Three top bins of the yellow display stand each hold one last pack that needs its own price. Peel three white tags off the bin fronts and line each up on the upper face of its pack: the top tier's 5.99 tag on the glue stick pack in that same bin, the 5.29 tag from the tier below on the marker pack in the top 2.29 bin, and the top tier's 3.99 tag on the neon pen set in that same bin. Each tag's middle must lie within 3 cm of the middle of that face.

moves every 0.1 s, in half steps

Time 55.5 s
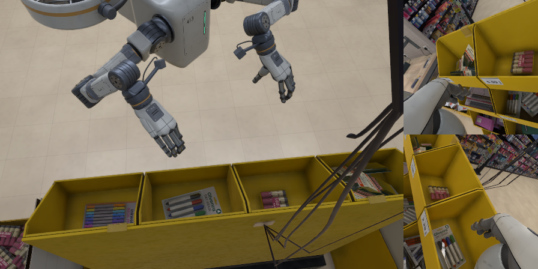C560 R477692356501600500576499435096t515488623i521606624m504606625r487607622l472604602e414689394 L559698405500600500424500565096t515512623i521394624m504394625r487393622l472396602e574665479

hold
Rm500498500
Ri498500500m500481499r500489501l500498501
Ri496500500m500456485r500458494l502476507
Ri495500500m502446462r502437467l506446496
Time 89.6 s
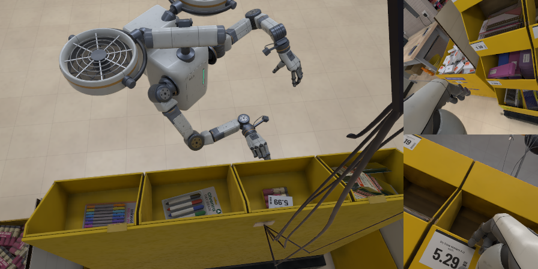C560 R577809394540551423506415447021t515522624i515572625m506543574r490540566l479539560e494806417 L600773485500600500424500565096t515512623i521394624m504394625r487393622l472396602e567752561

R500510502
R499510506
R498512510
R498512512i500495499
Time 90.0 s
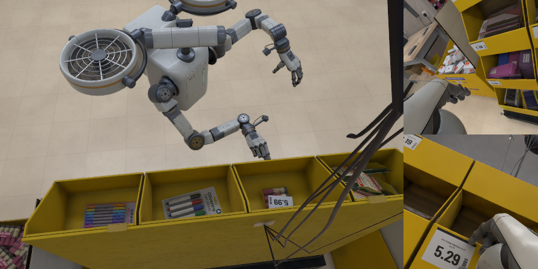C560 R577810395539551423506415447023t515522624i515577626m506543574r490540566l479539560e494806418 L600773485500600500424500565096t515512623i521394624m504394625r487393622l472396602e567752561

R498514512i500493499
R499514508i500491499
R499516504i500490499
R498520500i501489498
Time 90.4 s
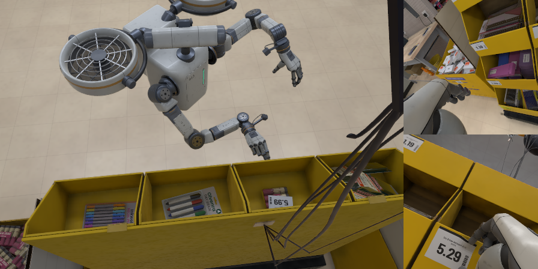C560 R577811398540550423506415447023t515522624i514576626m506543574r490540566l479539560e494807420 L600773485500600500424500565096t515512623i521394624m504394625r487393622l472396602e567752561

R498526498i501489498
R499524494
R501514496i499500500
R501506494i499501500
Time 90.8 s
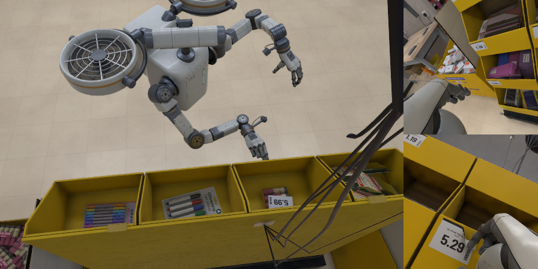C560 R577816397539551424506416447018t515522624i516566624m506543574r490540566l479539560e493808420 L600773485500600500424500565096t515512623i521394624m504394625r487393622l472396602e567752561

R501500492i500502501
R499498492i500503501
Ri500505501
R500500500i500503500
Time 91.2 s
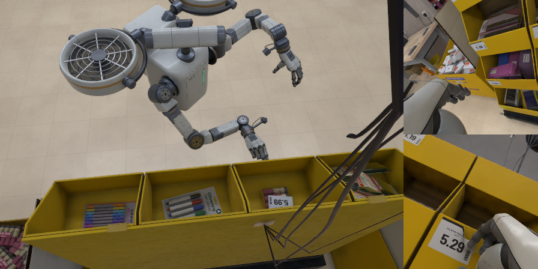C560 R577816396539552424506416446019t515522625i515569625m506543574r490540566l479539560e493808420 L600773485500600500424500565096t515512623i521394624m504394625r487393622l472396602e567752561

hold
R502500500498500500500t500506500i500496500
R500496498492500499500i500497500
R501494494486500500500t500506500i500496500
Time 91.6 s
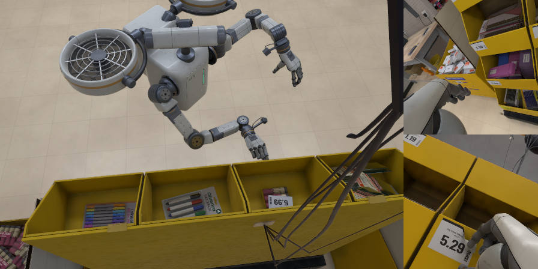C560 R577815396539549423506414448014t515526625i515568625m506543574r490540566l479539560e493807420 L600773485500600500424500565096t515512623i521394624m504394625r487393622l472396602e567752561

R502492490480500499500t500505500i500496500
R502492490476500496500t500505500
R501492492474500496500t500504500i500497501
R501494494474500498500t500505500i500502500
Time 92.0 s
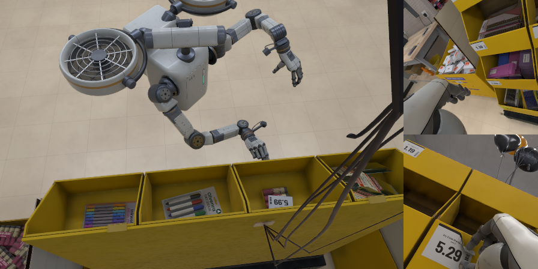C560 R577813393540535415504407464007t515532625i516564626m506543574r490540566l479539560e494807419 L600773485500600500424500565096t515512623i521394624m504394625r487393622l472396602e567752561

R501496494476500498500t500505500
R501496494478500497500t500505500
R501496494482500497500t500505500
R501496496486500498500t499505500i499501500
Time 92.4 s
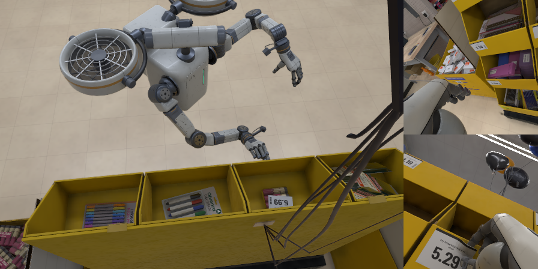C560 R577812392540520411502402480002t515538625i516566625m506543574r490540566l479539560e496806420 L600773485500600500424500565096t515512623i521394624m504394625r487393622l472396602e567752561

R501498496492500499500t499505500
Rt500504499i500497500r500500499
R500500498t502511495i502488497m500500498r500500498l500500498
R501498496t502519491i503479493m500500497r500500497l500500497
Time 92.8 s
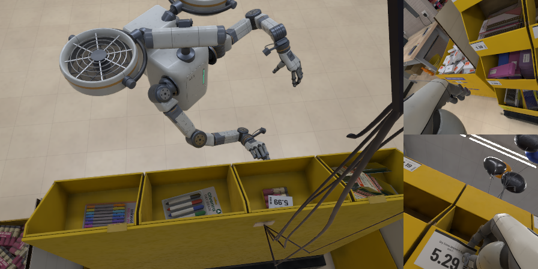C560 R577811391541516410502401483000t515546623i516561624m507543574r490540566l479539559e496806420 L600773485500600500424500565096t515512623i521394624m504394625r487393622l472396602e567752561

Rt503522489i504477491m500500497r500500497
Rm500500497r500500497l501500497
Ri502481492m500500497r500500497
Rm500500497r500500497l501501498
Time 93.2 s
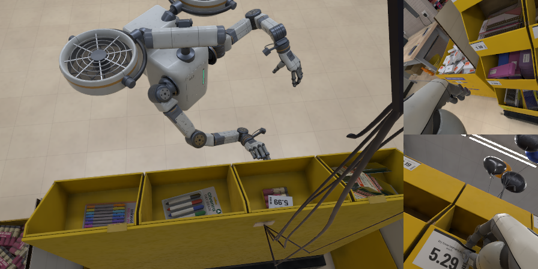C560 R577811391540516410502402483000t517548622i519558624m507543569r490540562l479539556e496806420 L600773485500600500424500565096t515512623i521394624m504394625r487393622l472396602e567752561

Rm500500497r500500497l500500498
R498498500m500500497l500500498
R500494502m500500497r500501497l500500498
R499492506
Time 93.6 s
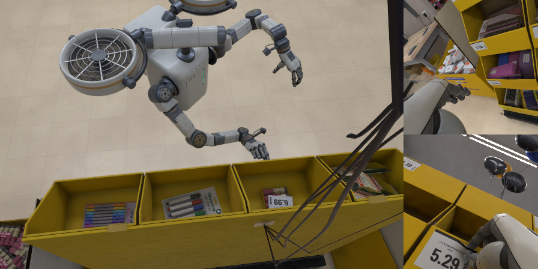C560 R578811391540517410502402483000t515548622i516558624m507544566r490540558l479540553e496806420 L600773485500600500424500565096t515512623i521394624m504394625r487393622l472396602e567752561

R501492508m500501498l500501498
R500490510
R502488514m500501498r499501499l500501499
R501488516
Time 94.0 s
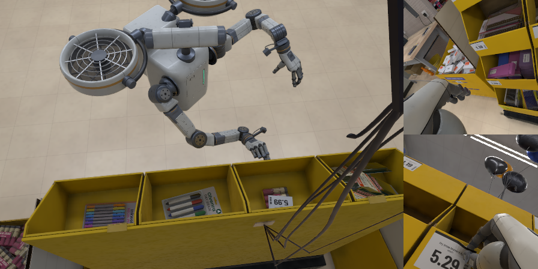C560 R578810392540517410503402482000t516547622i516557624m507545564r490541557l479541551e496806420 L600773485500600500424500565096t515512623i521394624m504394625r487393622l472396602e567752561

R501488518
R503486521r500502499l500501500
R502486523
R500486522500498498500
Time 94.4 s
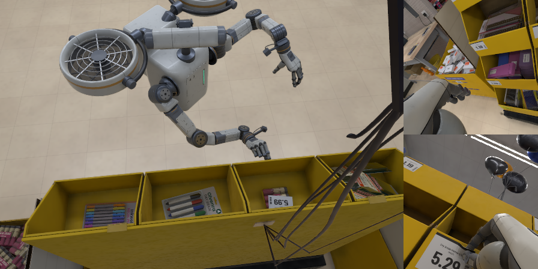C560 R578810393539518410503402482000t516546623i516557624m507545563r490543556l478542551e497805421 L600773484500600500424500565096t515512623i521394624m504394625r487393622l472396602e567752561

R500484524502498498500
R499478528510498500500
R497472534518496499500
R495462542524496500500t501523489i504480491e497498493
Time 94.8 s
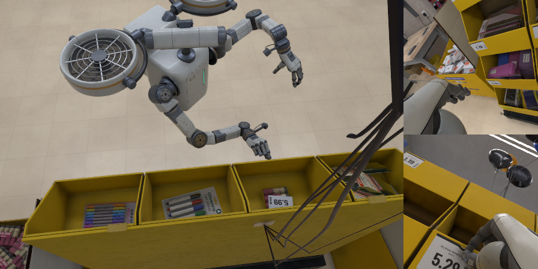C560 R579809395539526412504404473000t518547623i516557624m507545563r490543556l478542551e496806420 L601773484500600500424500565096t515512623i521394624m504394625r487393622l472396602e567752561

R493454545532498501500e503496496
R496462528536500504500e509490495
R496466524534500505500e517486495
R497476518520500503500e515488496
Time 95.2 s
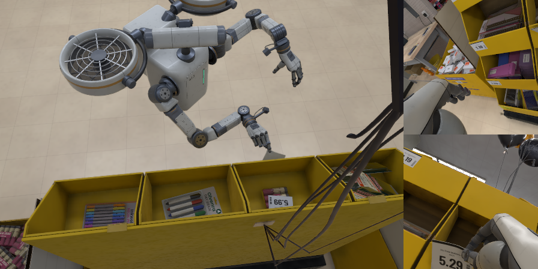C560 R577800403539548422506414450000t519548623i516558624m507545563r490543556l478542551e498803419 L600773485500600500424500565096t515512623i521394624m504394625r487393622l472396602e567752561

hold
hold
R500500500500500500500
hold
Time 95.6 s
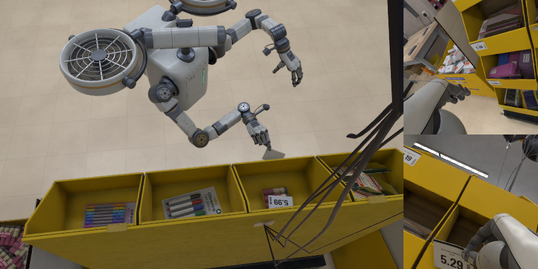C560 R577799404539550423506415448000t519548623i516558624m507545563r490543556l478542551e499803419 L600773485500600500424500565096t515512623i521394624m504394625r487393622l472396602e567752561

Rt499520490i504479490
R500494500e500494500 L500494500e500494500
R500484500e500484500 L500484500e500484500
R500474500e500472500 L500472500e500472500
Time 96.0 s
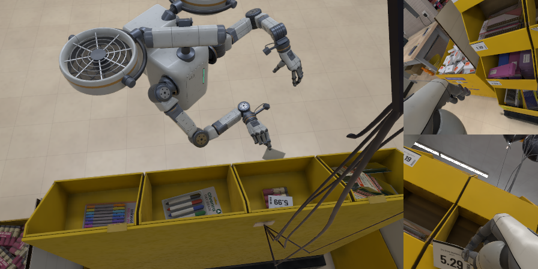C560 R577798404539550423507415448000t519548623i517558624m507545563r490543556l478542551e499801419 L600771485500600500424500565096t515512623i521394624m504394625r487393622l472396602e567751561

R500464500e500464500 L500464500e500464500
R500456500e502458500 L500456500e502460498
R500446500e502456498 L500448500e505456497
R500452500e502458500 L500452500e502458498
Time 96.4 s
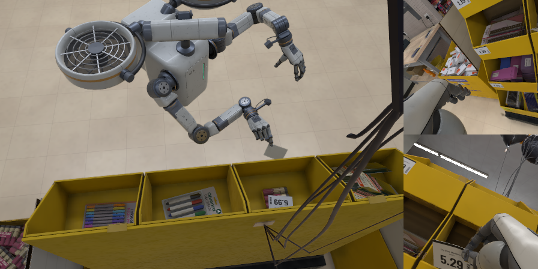C560 R577789404539550423507415448000t519548623i517558624m507545563r490543556l478542551e499793419 L600763485500600500424500565096t515512623i521394624m504394625r487393622l472396602e568742561

R500458500e500460500 L500458500e500458500
R500462500e500460500 L500462500e500460500
R500460500e500460500 L500460500e500460500
R500460500e500458500 L500462500e500460502
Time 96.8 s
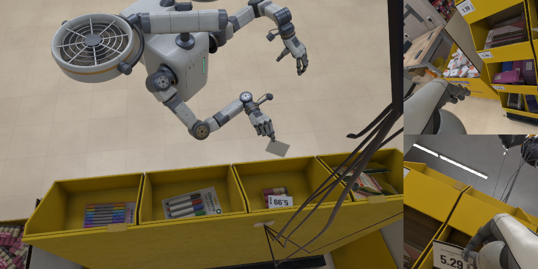C560 R577778404539550423507415448000t519548623i517558624m507545563r490543556l478542551e499783419 L600752485500600500424500565096t515512623i521394624m504394625r487393622l472396602e568733560

R500462500e500460500 L500460500e500460502
R500460500e500460500 L500458500e500460500
R500460500e500460500 L500460500e500460500
R500460500e500460500 L500462500e500460500
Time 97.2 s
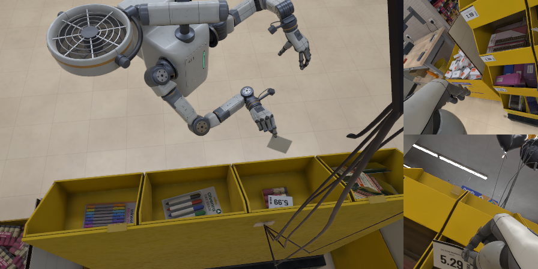C560 R577770404539550423507415448000t519548623i517558624m507545563r490543556l478542551e499774419 L600743485500600500424500565096t515512623i521394624m504394625r487393622l472396602e568724560

R500460500e500460500 L500460500e500460500
R500460500e500460500 L500460500e500460500
R500460498e500460500 L500460500e500460500
R500462498e500460500 L500460500e500460500
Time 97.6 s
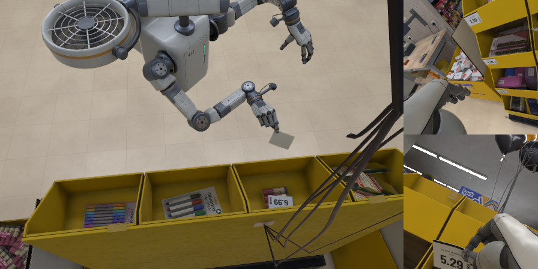C560 R577761404539550423507415448000t519548623i517558624m507545563r490543556l478542551e499766419 L600734485500600500424500565096t515512623i521394624m504394625r487393622l472396602e568715560

R500460500e500458500 L500458500e500458500
R500460500e500458500 L500460500e500458502
R500462500e500460502 L500464500e498460502
R500470500e498462502 L500470500e495460505
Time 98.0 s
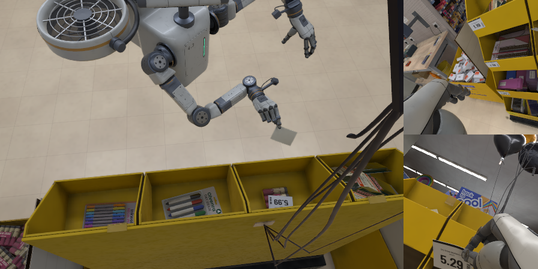C560 R577752404539550423507415448000t519548623i517558624m507545563r490543556l478542551e499757419 L600725485500600500424500565096t515512623i521394624m504394625r487393622l472396602e568706561

R500480500e498472502 L500480500e495472503
L500490500
hold
hold
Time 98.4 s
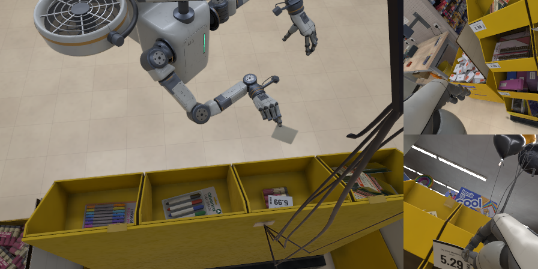C560 R577750404539550423507415448000t519548623i517558624m507545563r490543556l478542551e499753419 L600723485500600500424500565096t515512623i521394624m504394625r487393622l472396602e567703561

hold
L500498500
R498496500
R488482488506500501500
R472466471512500504500
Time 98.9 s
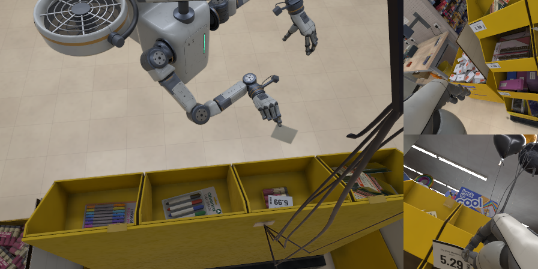C560 R576748403539552424507416446000t519548623i517558624m507545563r490543556l478542551e498753418 L600723485500600500424500565096t515512623i521394624m504394625r487393622l472396602e567703561

R456452458515500506500
R447444451517500507500
R444440446519500507500e472482449
R438436443521500509500
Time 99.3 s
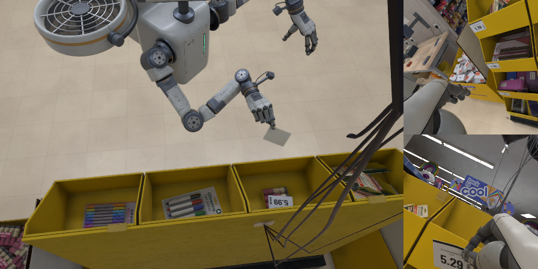C560 R565737393536563432511424436000t519548623i517558624m507545563r490543556l478542551e492751407 L600723485500600500424500565096t515512623i521394624m504394625r487393622l472396602e567703561

R436436443523500510500e476492472
R434436443523500510500e485504494
R433438441521500509500e491498491
R433442441521500509500t498520490i504478489e502490488
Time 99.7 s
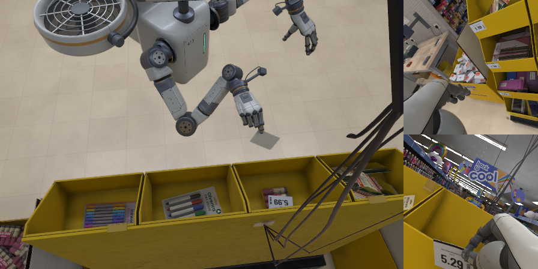C560 R551724381532576444517437424000t519548623i517558624m507545563r490543556l478542551e488750403 L600723485500600500424500565096t515512623i521394624m504394625r487393622l472396602e567702561

R429444438521500507500e506482485
R429448440519500507500e524484502
R423452439517500507500e548490528
R418464440519498507500e568482543
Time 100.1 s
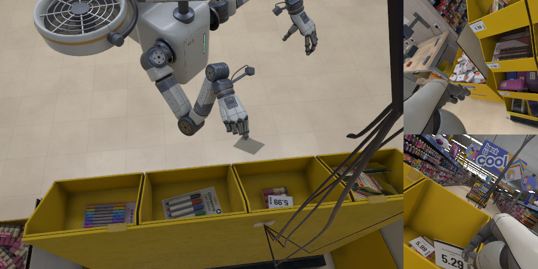C560 R534712369528586457521451415000t518548623i516558624m507545563r490543556l478542551e494747404 L600723485500600500424500565096t515512623i521394624m504394625r487393622l472396602e567703561

R416476440517498507500e571464540
R413488439517498507500e563450524
R415502440517498507500e540448502
R417516436515498506500e519454485
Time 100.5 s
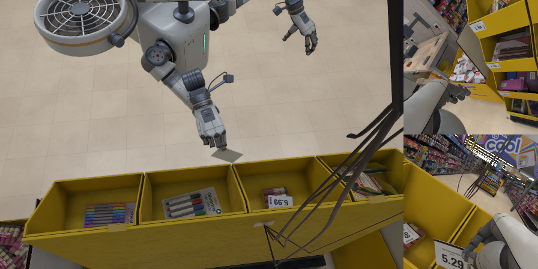C560 R516709356526592470525464410000t518548623i516558624m507545563r490543556l478542551e506737409 L600723485500600500424500565096t515512623i521394624m504394625r487393622l472396602e567702561

R423532439515498506500e500470476
R424548441515498506500e483486469
R427560452515496505500e476498472
R429568464515496505500e477506478
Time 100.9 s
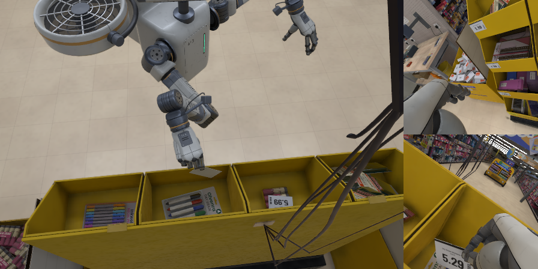C560 R499719344523596482529476407000t518548623i516558624m507545563r490543556l478542551e504733403 L600723485500600500424500565096t515512623i521394624m504394625r487393622l472396602e567702561

R437568474515496505500e477506480
R445566479515496505500e475512482
R452558484514496504500e476514486
R461548490510498504500
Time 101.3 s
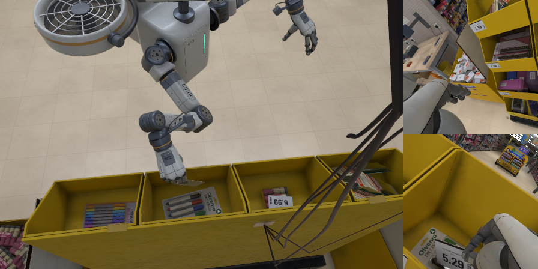C560 R486734340521598494533487406000t518548623i516558624m507545563r490543556l478542551e499735399 L600723485500600500424500565096t515512623i521394624m504394625r487393622l472396602e567703561

R477542492
R495536493
R504534490
R506530485500500500500
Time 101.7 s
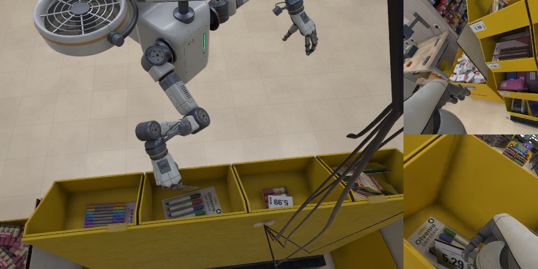C560 R484742338520598496533489406000t518548623i516558624m507545563r490543556l478542551e497739400 L600723485500600500424500565096t515512623i521394624m504394625r487393622l472396602e567702561

R508532473498500500500
R510534463496500499500
R513536458494500499500
R511534459494500499500
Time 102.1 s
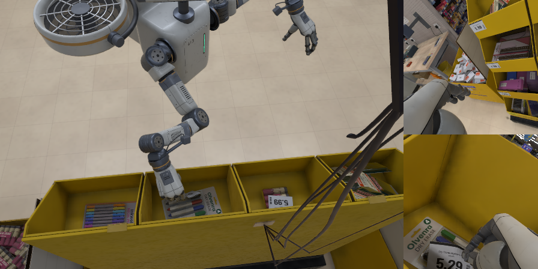C560 R486750330521598494533487407000t518548623i516558624m507545563r490543556l478542551e496741401 L600723485500600500424500565096t515512623i521394624m504394625r487393622l472396602e567702561

R511532459494500499500
R511530459494500499500
R508520473
R504510488496502497500
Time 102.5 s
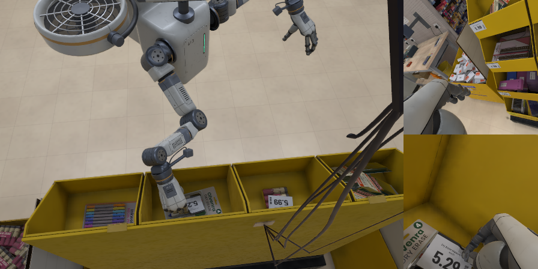C560 R488756322522597491533484407000t518548623i516558624m507545563r490543556l478542551e494742401 L600723485500600500424500565096t515512623i521394624m504394625r487393622l472396602e567702561

R501502496
hold
R500500500
hold
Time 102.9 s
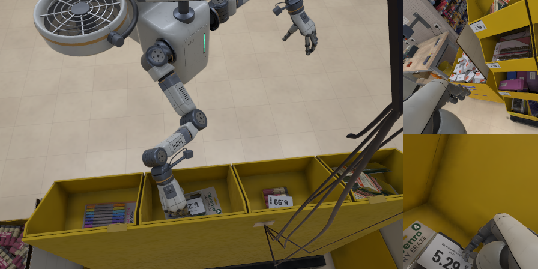C560 R488756322523597490532483407000t518548623i516558624m507545563r490543556l478542551e494743401 L600723485500600500424500565096t515512623i521394624m504394625r487393622l472396602e567702561

hold
R500504502t497519490
R498508502
R497510504
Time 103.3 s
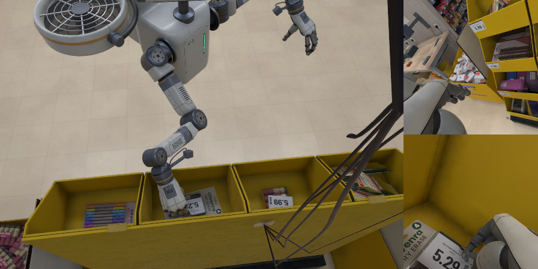C560 R488757322523597490532483407000t518548623i516558624m507545563r490543556l478542551e494743401 L600723485500600500424500565096t515512623i521394624m504394625r487393622l472396602e567702561

R497510504
R500510502
R500500500
hold
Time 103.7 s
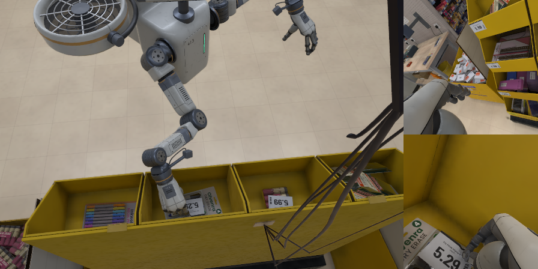C560 R488758322523597490532482407000t517548623i516558624m507545563r490543556l478542551e494744402 L600723485500600500424500565096t515512623i521394624m504394625r487393622l472396602e567702561

hold
hold
hold
hold
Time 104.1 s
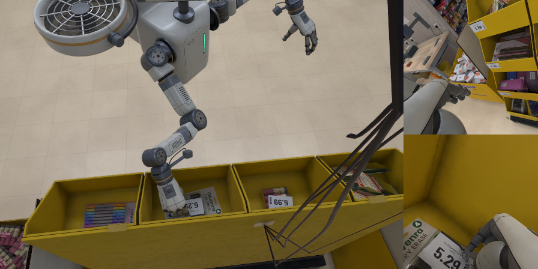C560 R488758322523597490532483407000t517548623i516558624m507545563r490543556l478542551e494744402 L600723485500600500424500565096t515512623i521394624m504394625r487393622l472396602e567702561

R502502502t499518492i504480491
R502504502t499508497i502491497
R499506504t500499500i500501500
R499506506t500497500i500502500
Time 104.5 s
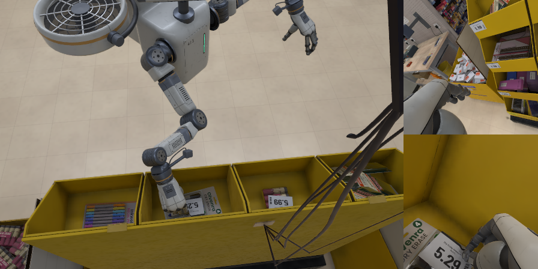C560 R488757323523597489532482407000t518548623i516559624m507545563r490543556l478542551e494744402 L600723485500600500424500565096t515512623i521394624m504394625r487393622l472396602e567702561

R499506508t500495500i500504500
R499506508t498486501i499507501m500500502r500499502l500499501
Rt498486501i499510501m500499507r500498506l501498505
Ri499510501m500500505r500499504l500499503
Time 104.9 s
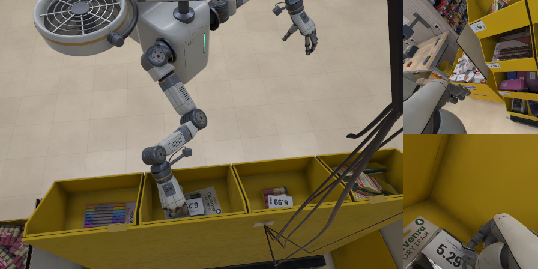C560 R487758324523597489532482407004t516535624i515565625m507544565r490542558l478541553e494745403 L600723485500600500424500565096t515512623i521394624m504394625r487393622l472396602e567702561

Rt499495501i499508501m500498505r500497504l501499505
Rt499501500i500503500m499499506r500499506l501499505
Rt499509498i501491498m499500504r500499504l501499503
Rt501517494i503480495m500501499r500501499l500500499
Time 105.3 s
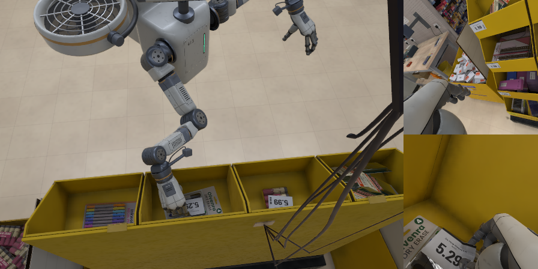C560 R487758324523597490532483407006t516535623i515570625m506543573r490540565l479539559e494745403 L600723485500600500424500565096t515512623i521394624m504394625r487393622l472396602e567702561

R500504500t502523490i504474492m500500497r500500497l500500497
R500506500t502515494i503484495m500500497r500500497
R500508500t500507498i501493498m500500497r500500497l501501498
R500510500t499501500i499500500m500500497l501501498
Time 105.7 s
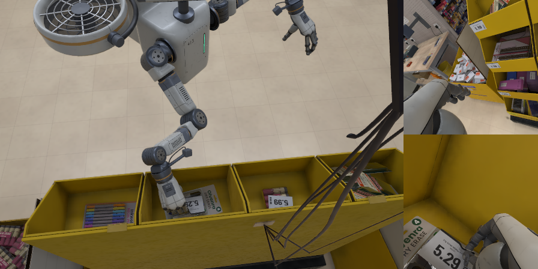C560 R487759324523597490532482407000t517546620i518557622m506543569r490540561l479540556e494745403 L600723485500600500424500565096t515512623i521394624m504394625r487393622l472396602e567702561

R500512500t499499501i499501501m500500497r500500497l501501498
R500512500t499497501i499503501m500500497r500501497l500500498
R500510500t499495502i499506502m500500497l500500498
R500500500t499497502i499504502m500501499l500501499
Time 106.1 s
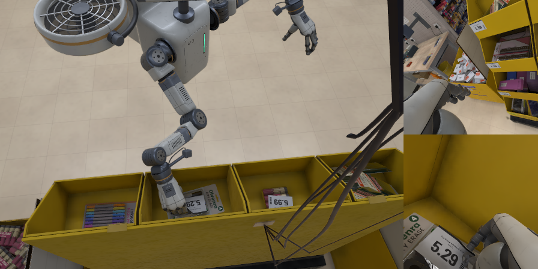C560 R487760324523597489532482407000t516543622i516559623m506543565r490541558l479541553e494746404 L600723485500600500424500565096t515512623i521394624m504394625r487393622l472396602e567702561

Rr499501500
Rm500501502r499501501l500500501
Rt500502500i500498500m500500502
Ri500497499r500500501
